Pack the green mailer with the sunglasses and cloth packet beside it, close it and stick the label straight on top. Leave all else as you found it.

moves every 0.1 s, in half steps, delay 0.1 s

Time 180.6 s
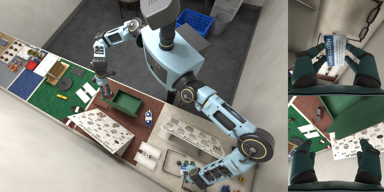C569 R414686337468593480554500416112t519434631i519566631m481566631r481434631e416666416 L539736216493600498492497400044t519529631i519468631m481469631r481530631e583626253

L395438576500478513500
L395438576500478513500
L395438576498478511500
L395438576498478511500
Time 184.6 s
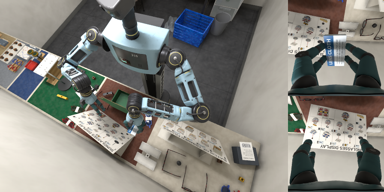C569 R402686303486593466592500462112t519434631i519566631m481566631r481434631e361666372 L469686275485593466592500461044t519529631i519468631m481469631r481530631e548661287

B511463562
B509468555
B507473547
B506478537
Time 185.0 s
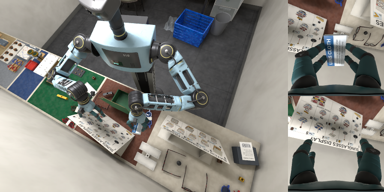C569 R403686292492593464598500479112t519434631i519566631m481566631r481434631e350666351 L473686277492593464598500479044t519529631i519468631m481469631r481530631e550661304

B504483527
B502489517
hold
hold
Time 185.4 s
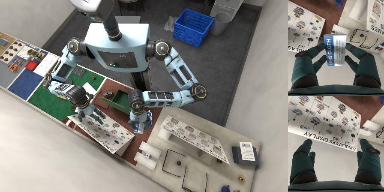C569 R404686288495593463599500486112t519434631i519566631m481566631r481434631e346666341 L475686278495593463599500486044t519529631i519468631m481469631r481530631e549661312

hold
hold
hold
hold
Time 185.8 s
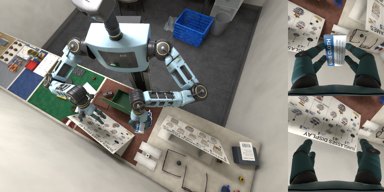C569 R404686288495593463599500486112t519434631i519566631m481566631r481434631e346666341 L476686278494593463599500486044t519529631i519468631m481469631r481530631e549661312

hold
hold
hold
R461504521504484502500t500506500i500494500m500494500r500506500e454470542
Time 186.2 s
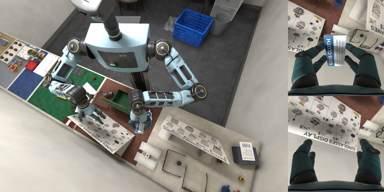C569 R404686288495593463599500486112t519434631i519566631m481566631r481434631e346666341 L476686278495593463599500486044t519529631i519468631m481469631r481530631e549661312

R418510541508470504500t500509502i500493502m500493502r500507502e420454590
R384512559510458507500t500512503i500481504m500481504r500519504e402438630
R373514567510454507500t500503499i500497499m500497499r500503499
R371514568513452508500i500500498m500500498r500500498
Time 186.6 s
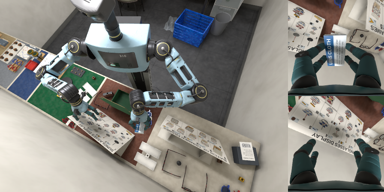C569 R389688296499594467600503506092t519445633i519553634m481553634r481447634e332657359 L476686278494593463599500486044t519529631i519468631m481469631r481530631e549661312

R375514566513452508500t500499498i500503497m500503497r500497497
R375512563512452509500t500502500i500499499m500499499r500501499
R375512563512452509500t500511502i500485502m500485502r500515502
R373512564513452510500t500502500i500498500m500498500r500502500
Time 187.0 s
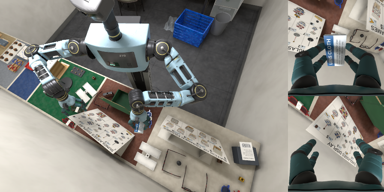C569 R368690306504596474594506534090t519447632i519553632m481553632r481447632e326639386 L475686278494593463599500486044t519529631i519468631m481469631r481530631e549661312

R373512564513454510500t500508500i500487501m500487501r500513501
R375518560512454509500t500496499i500505499m500505499r500495499
R380524560512454509500i500505499m500505499r500495499
R388536554512456509500
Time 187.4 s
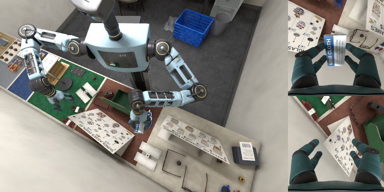C569 R348694317505598482581507558087t519448632i519550632m481550632r481450632e330625400 L476686278495593463599500486044t519529631i519468631m481469631r481530631e549661312

R397548549512458509500
R409562542510460507500
R419576538509460508500
R429592533509462508500
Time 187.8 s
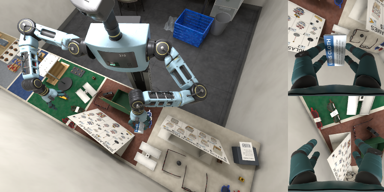C569 R332703324505599488566505575092t519446631i519554631m481554631r481446631e331623403 L475686278495593463599500486044t519529631i519468631m481469631r481530631e549661312

R439604525509464508500
R449618518509468508500
R456626515508470507500
R460632513508470507500
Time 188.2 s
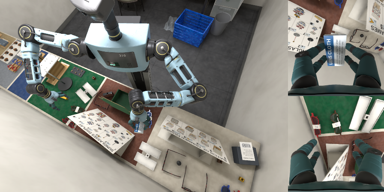C569 R322722327504600494550503587092t519446631i519554631m481554631r481446631e328629397 L475685278495593463599500486044t519529631i519468631m481469631r481530631e549661312

R464634512508470507500
R464636512508470507500
R466628511506470508500
R478592507
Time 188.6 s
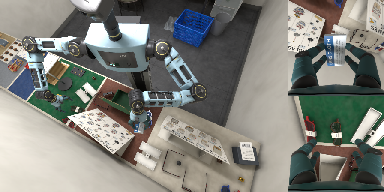C569 R315744329502600499535500594092t519446631i519554631m481554631r481446631e326641389 L475685278495593463599500486044t519529631i519468631m481469631r481530631e549661312

R491550504502488503500
hold
hold
hold
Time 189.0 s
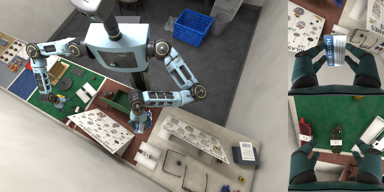C569 R313750330501600500530500596092t519446631i519554631m481554631r481446631e326645387 L475686278495593463599500486044t519529631i519468631m481469631r481530631e549661312

R503500500
hold
R503520500t500504500i500496500m500496500r500504500
R502558503
R504588505t500504500i500496500m500496500r500504500
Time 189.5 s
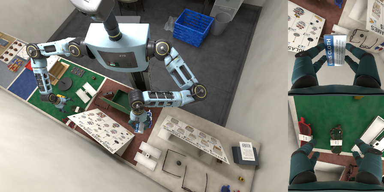C569 R313752330501600500530500596088t519448631i519552631m481552631r481448631e326647385 L475686278495593463599500486044t519529631i519468631m481469631r481530631e549661312

R505596506498498501500t500504500i500496500m500496500r500504500
R504588505t500504500i500496500m500496500r500504500
R504574505t500504500i500496500m500496500r500504500
R502554503t500504500i500496500m500496500r500504500
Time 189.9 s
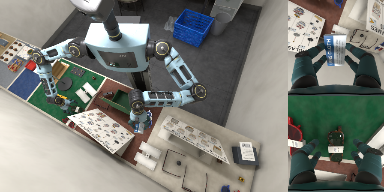C569 R313767330501600500529500596079t519453631i519548631m481548631r481452631e328658381 L475686278495593463599500486044t519529631i519468631m481469631r481530631e549661312

Rt500504500i500496500m500496500r500504500
Rt500504500i500496500m500496500r500504500
Rt500504500i500495500m500495500r500504500
Rt500504500i500495500m500495500r500504500
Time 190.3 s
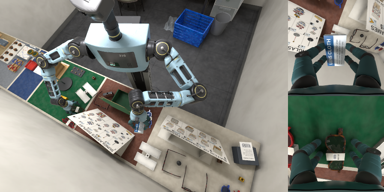C569 R313773330500600500529500596070t519457631i519544631m481544631r481456631e329660380 L475686278495593463599500486044t519529631i519468631m481469631r481530631e549661312

Rt500504500i500495500m500495500r500505500
Rt500505500i500495500m500495500r500505500
Rt500505500i500495500m500495500r500505500
Rt500505500i500495500m500495500r500505500
